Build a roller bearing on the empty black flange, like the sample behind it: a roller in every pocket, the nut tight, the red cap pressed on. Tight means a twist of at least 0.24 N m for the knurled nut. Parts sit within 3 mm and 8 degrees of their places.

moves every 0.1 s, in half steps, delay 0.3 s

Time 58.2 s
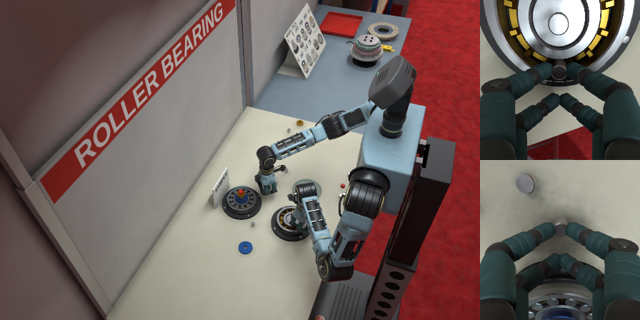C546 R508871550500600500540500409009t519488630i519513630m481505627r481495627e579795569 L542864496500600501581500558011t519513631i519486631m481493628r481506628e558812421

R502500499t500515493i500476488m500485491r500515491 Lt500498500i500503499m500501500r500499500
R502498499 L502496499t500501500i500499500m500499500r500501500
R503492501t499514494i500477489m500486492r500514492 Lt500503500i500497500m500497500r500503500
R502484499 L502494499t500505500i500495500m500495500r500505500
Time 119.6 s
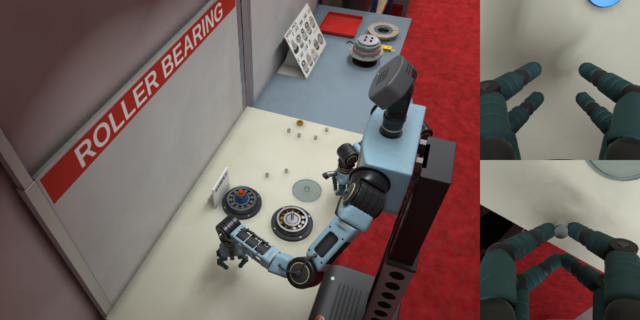C546 R585859537500600500481500598009t518489630i519514630m481506628r481496627e658801562 L472856454500600500600500510037t518527631i519473631m481474631r481526631e531792406

R399494448498472501500
R402494451498474501500
R413498455498474501500
R425502463499472503500
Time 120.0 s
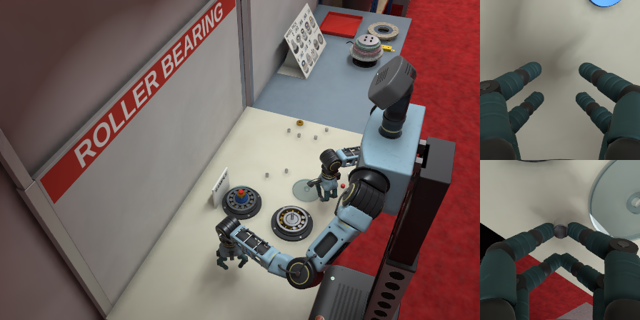C546 R567858529501600501465499594009t518488630i519514630m481506628r481496627e638812555 L472856454500600500600500510037t518527631i519473631m481474631r481526631e531792406

R442508473499474503500
R462516484499480503500t500518491i500469482m500479487r500521487
R481516491499486503500
R494512496
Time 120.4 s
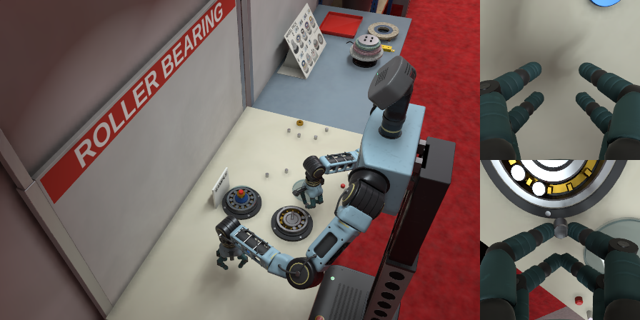C546 R551858521501600501450500587009t518488630i519514630m481506628r481496627e621815550 L472856454500600500600500510037t518527631i519473631m481474631r481526631e531792406

L503498501
hold
hold
hold
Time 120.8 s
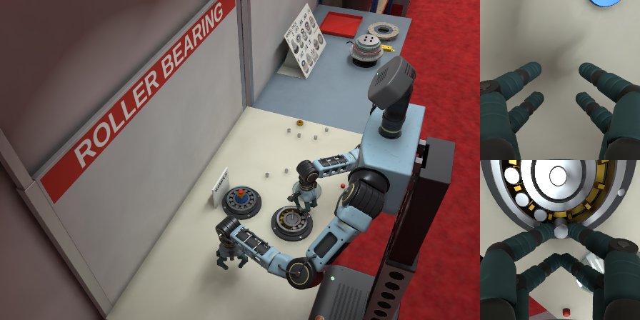C546 R546860519500600501442500581009t518488630i519514630m481506628r481496628e615815549 L472856454500600500600500510037t518527631i519473631m481474631r481526631e531792406

R502502499
R501506497
R501510497e493500505
R501512497
R503514501
